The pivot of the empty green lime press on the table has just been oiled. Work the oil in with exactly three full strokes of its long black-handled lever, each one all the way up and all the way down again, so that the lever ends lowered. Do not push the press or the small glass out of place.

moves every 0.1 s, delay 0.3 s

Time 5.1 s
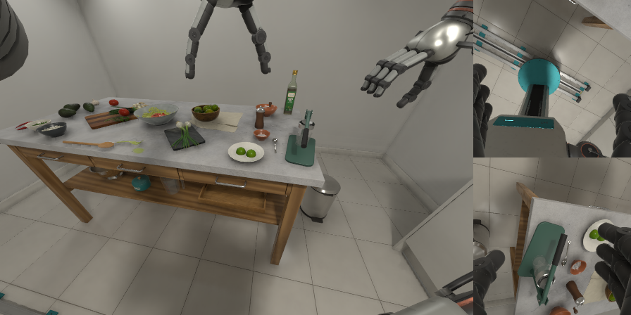C535 R594528356463592509407464489096t500440645i523553647m500553647r477553647e627499271 L493508335500600500597500525126t500576645i523426647m500426647r477426647e446492280

R495533520503507517500t500510499i500488500m500488500r500488500
R494534520503507517500t500510500i500495500m500495500r500495500e522551507
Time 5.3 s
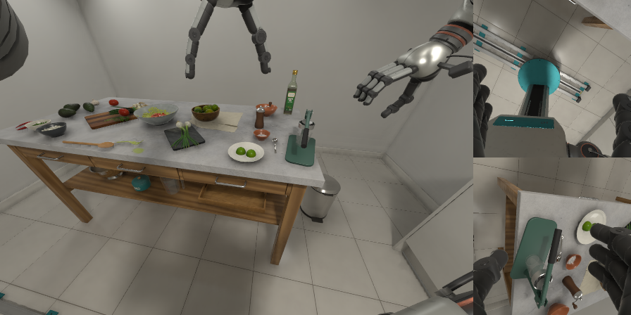C535 R593535361451586513413452492084t500444645i523545646m500545646r477545646e632506272 L493508335500600500597500525126t500576645i523426647m500426647r477426647e446492279

R494533520504506517500t500511500i500495500m500495500r500495500
R495532519504506517500t500511500i500497500m500497500r500497500
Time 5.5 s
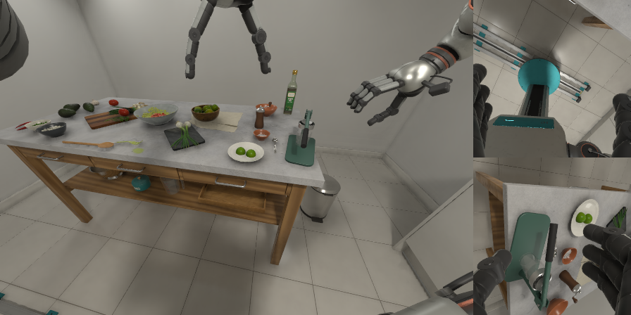C535 R591542366442579518419441495073t500448645i523538647m500538647r477538647e636514273 L493508335500600500597500525126t500576645i523426647m500426647r477426647e446492280

R495531518503507517500t500512500i500497500m500497500r500497500
R494530517503507517500t500503500i500497500m500497500r500497500e509551501
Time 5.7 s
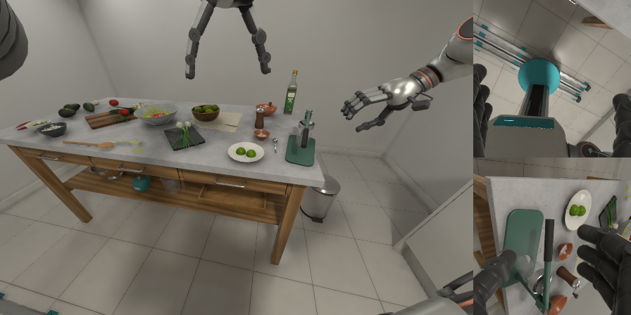C535 R590548369435573521425434498064t500453645i523534647m500534647r477534647e641524274 L493509335500600500597500525126t500576645i523426647m500426647r477426647e446492280

R492528516503507517500t500509499i500494499m500494499r500494499
R490526516503506517500t500504500i500499500m500499500r500499500
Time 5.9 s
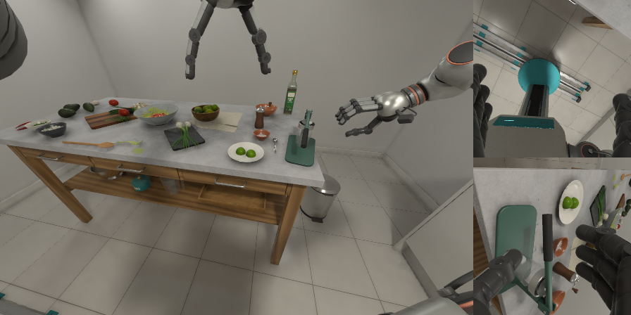C535 R589555373427564526434425499057t500459645i523533647m500533647r477533647e644535275 L493509335500600500597500525126t500576645i523426647m500426647r477426647e446492279

R491524515503506516500t500507499i500498500m500498500r500498500
R492522513503507516500t500501500i500502500m500502500r500502500
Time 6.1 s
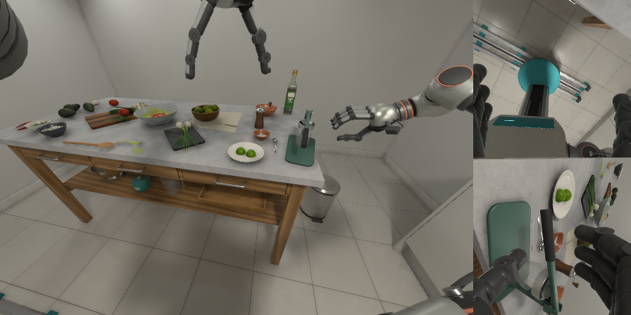C535 R587563378420550532447415501050t500464645i523531647m500531647r477531647e646546276 L493509335500600500597500525126t500576645i523426647m500426647r477426647e446491280

R494517510503507514500i500502500m500502500r500502500
R496513507502506511500
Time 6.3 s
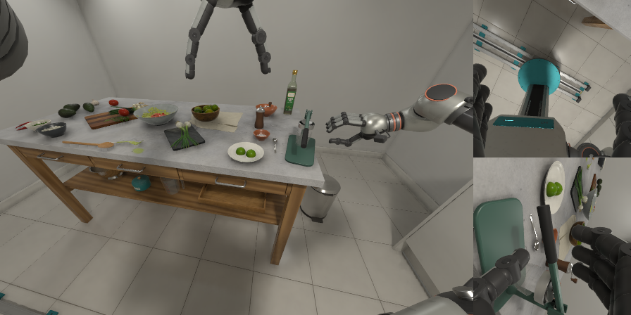C535 R584568381416539537458409501044t500467645i523529646m500529646r477529646e647550276 L493509335500600500597500525126t500576645i523426647m500426647r477426647e446492280

R497507504501503507500
hold
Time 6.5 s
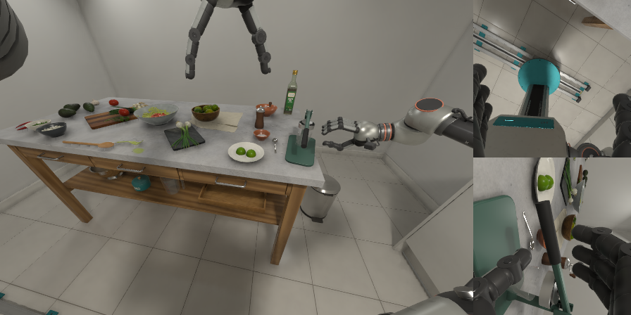C535 R583571384414530541467406501043t500469644i523529646m500529646r477529646e647551276 L493509335500600500597500525126t500576645i523426647m500426647r477426647e446492280

R500501500
hold
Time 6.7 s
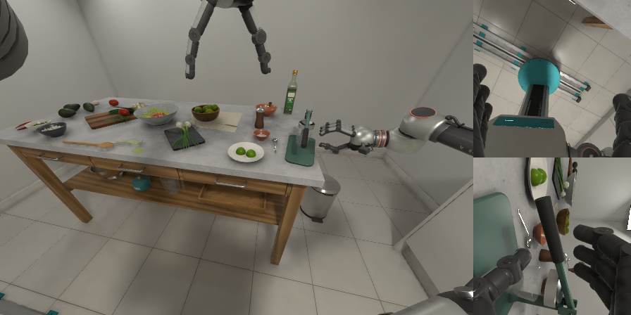C535 R582574386413521546477403501045t500468645i523530646m500530646r477530646e647552276 L493509335500600500597500525126t500576645i523426647m500426647r477426647e446492280

R498501501t500502500i500498500m500498500r500498500
R488503507i500499500m500499500r500499500
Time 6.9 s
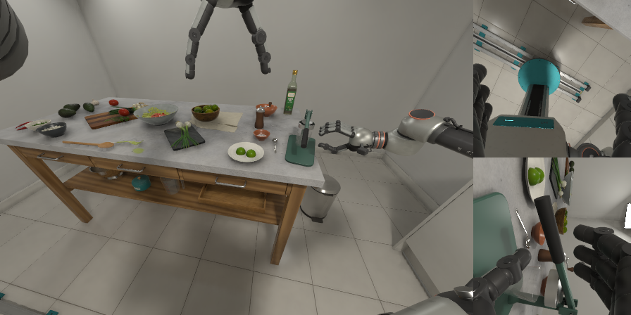C535 R582575386413520546478402500045t500468645i523531646m500531646r477531646e647553276 L493509335500600500597500525126t500576645i523426647m500426647r477426647e446492279

R478506514t500507499i500496500m500496500r500496500
R473507517t500504500i500496500m500496500r500496500
R473506516t500504500i500496500m500496500r500496500
